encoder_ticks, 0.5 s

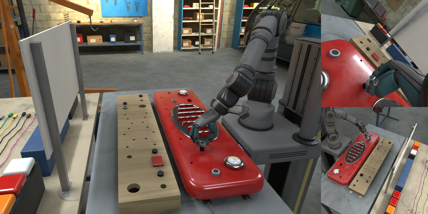R joints -52 -1 -8 129 -48 33 80, 380 215 952, 0 -1 -100, 100 1 0, 16, tips 13 23 104, 18 52 105, 4 51 105. Torso joints 520. Base. Camera 623 846 1374, -15 -90 -41, -99 16 0
1461,2033,1952,3515,1498,2429,2953,16,13,23,104,18,52,105,4,51,105,520,0,0,2048

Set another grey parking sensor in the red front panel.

1464,2057,1954,3526,1460,2403,3000,1,14,38,100,17,44,103,4,46,103,520,0,0,2048
